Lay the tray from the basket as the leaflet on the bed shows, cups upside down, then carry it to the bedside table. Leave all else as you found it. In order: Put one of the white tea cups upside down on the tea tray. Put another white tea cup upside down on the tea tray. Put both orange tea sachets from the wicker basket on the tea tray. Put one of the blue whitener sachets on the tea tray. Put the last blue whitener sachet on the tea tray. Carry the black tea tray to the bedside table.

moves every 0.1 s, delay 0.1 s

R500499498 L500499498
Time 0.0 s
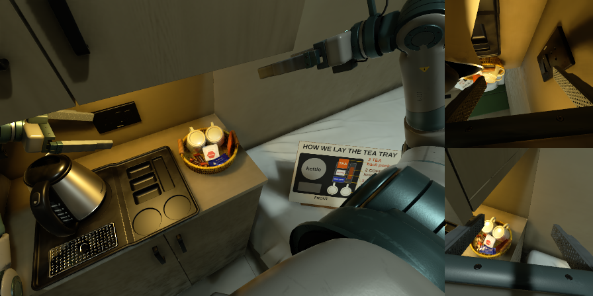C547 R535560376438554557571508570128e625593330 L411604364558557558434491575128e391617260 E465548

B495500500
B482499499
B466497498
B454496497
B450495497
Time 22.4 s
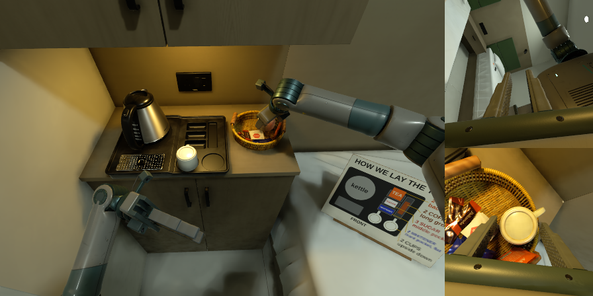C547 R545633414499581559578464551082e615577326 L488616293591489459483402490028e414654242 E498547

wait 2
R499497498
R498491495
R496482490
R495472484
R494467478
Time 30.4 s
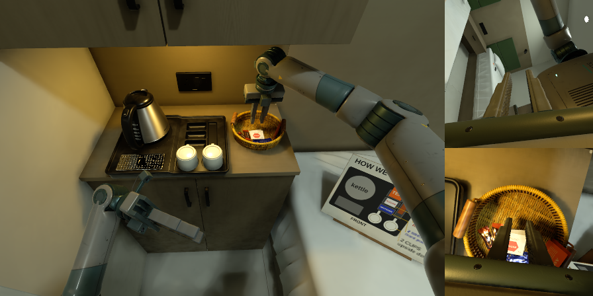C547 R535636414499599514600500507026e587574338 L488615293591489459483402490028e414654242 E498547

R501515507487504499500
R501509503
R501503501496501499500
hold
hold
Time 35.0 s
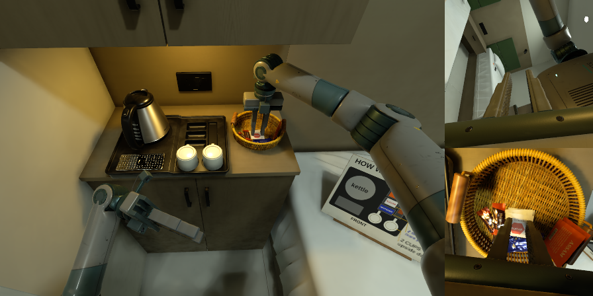C547 R535641402500600500600500502026e590577337 L488615293591489459483402490028e414654242 E498547

R504500520
R503500521
R504499521
R504499521
R504498520
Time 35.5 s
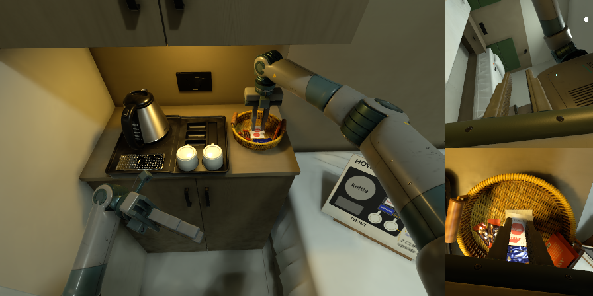C547 R536641410500600499600500502026e585575339 L488615293591489460483402490028e414654242 E498547

R504498520
R503497518
R502492513
R501486506501500499537
R501482501
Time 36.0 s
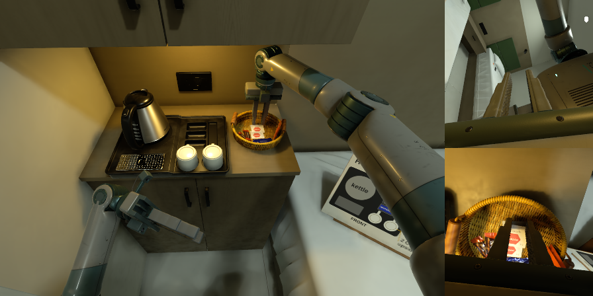C547 R538640417500600500600500502026e577572341 L488615293591489459483402490028e414654242 E498547

R500481497
R500483494
R499486491
hold
R500495494
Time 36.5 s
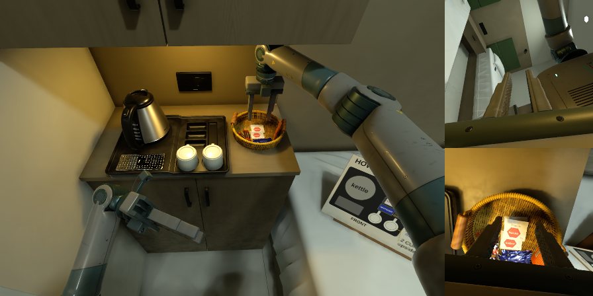C547 R538634416501600500600499502063e578569341 L488615293591489459483402490028e414654242 E498547

hold
hold
hold
R499505494497501501463
R498512489494502501500
R498517487493503501500
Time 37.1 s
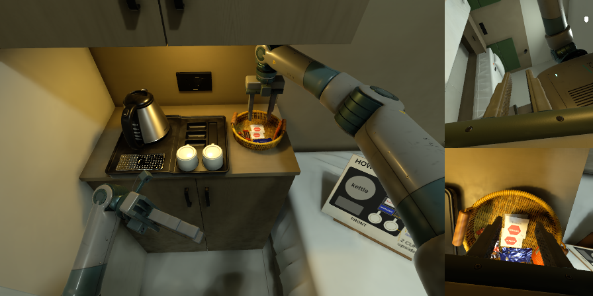C547 R537633415500600500600500502049e580569341 L488615293591489459483402490028e414654242 E498547

R498517488494502500500
R499515491
R500512495498501500500
R502508503
R503504511
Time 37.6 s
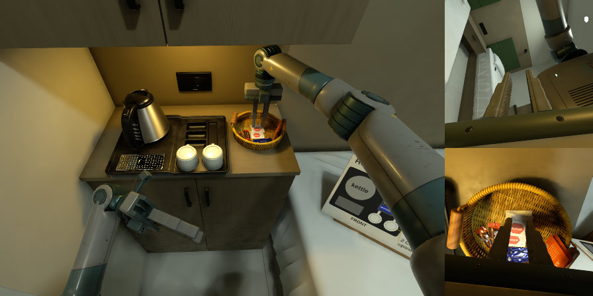C547 R537640412500600492600500499026e577572341 L488615293591489459483402490028e414654242 E498547

R504501517
R503498519
R503492513
R502484506501500500537
R501480500503500500500
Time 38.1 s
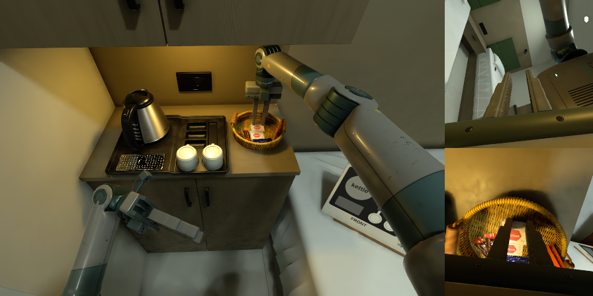C547 R538641417499600492600501498026e567569342 L488616293591489459483402490028e414654242 E498547

R501481496504500500500
R500486493506500500500
R499490492506500500500
R499494493505500500500
R500496495
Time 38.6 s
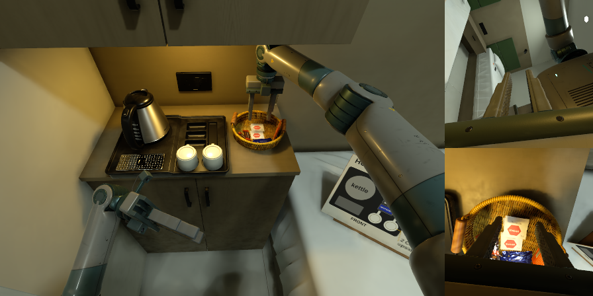C547 R538635417500600498600500499063e577568341 L488615293591489459483402490028e414654242 E498547

hold
hold
hold
hold
R499505495497500500500
R498510491495501500500
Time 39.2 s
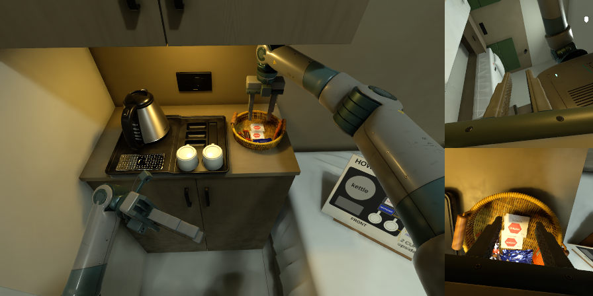C547 R538634416499600500600501499063e579569341 L488615293591489459483402490028e414654242 E498547

R497515488493502500500
R497516488493502500500
R498514491
R499512494
hold
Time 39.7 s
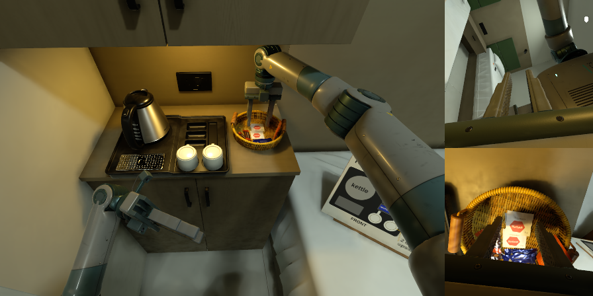C547 R537640413499600492600500497063e575571341 L488615293591489459483402490028e414654242 E498547

hold
hold
hold
R501500499
hold
hold
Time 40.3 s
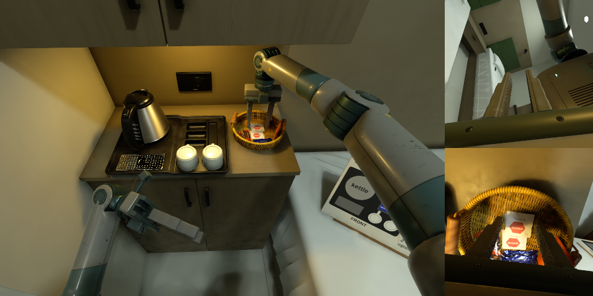C547 R537642413499600491600500497063e574572341 L488615293591489459483402490028e414654242 E498547

hold
R500499499500500500481
hold
hold
hold
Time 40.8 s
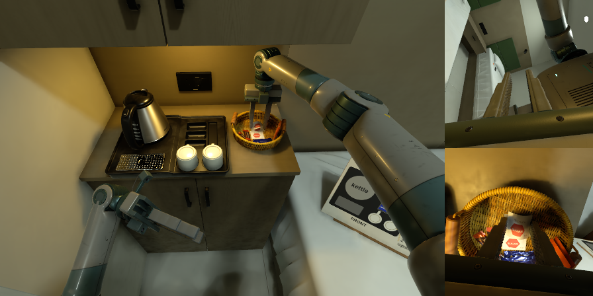C547 R537642413499600491600500497044e574572341 L488615293591489459483402490028e414654242 E498547

R500495498
R500489498501500500500
R499485497504500500500
R499484496507500499500
R497484495512500499500
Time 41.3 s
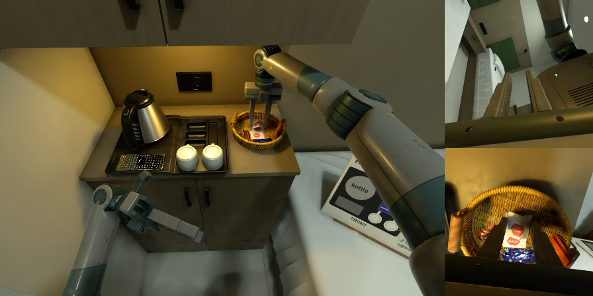C547 R537639412500600493600500497044e576571341 L488615293591489459483402490028e414654242 E498547

R496482494517500499500
R494480493521500499500e542508488
R494478491522500500500
R494479492520500500500
R495482493517500500500
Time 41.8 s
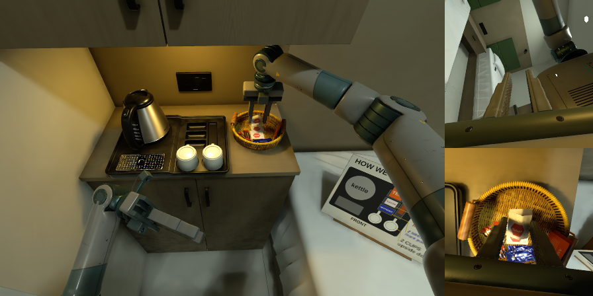C547 R535631410501598521600499496044e594573337 L488616293591489459483402490028e414654242 E498547

R496488495511500500500
R497493497506500500500
hold
hold
hold
